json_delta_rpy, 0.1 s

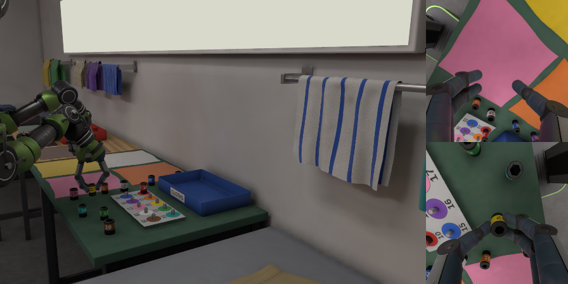R 375 7 71, 0 0 -100, -97 26 0, 12, tips 0 -14 145, 12 17 147, -12 13 147. L 416 268 134, 0 0 -100, 85 53 0, 45, tips 0 32 145, 12 -30 147, -12 -30 147. Base. Camera 41 -1241 487, 53 82 -21, 84 -54 0

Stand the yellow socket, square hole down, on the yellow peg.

{"right": {"position": {"x": 13.9, "y": -8.2, "z": 2.8}, "rotation": {"roll": -0.1, "pitch": -0.3, "yaw": -0.7}, "grip": 0.00, "thumb": {"thumb_x": 0.0, "thumb_y": 1.0, "thumb_z": 0.0}, "index": {"index_x": 0.0, "index_y": -1.0, "index_z": 0.0}, "middle": {"middle_x": 0.0, "middle_y": -1.0, "middle_z": 0.0}}}
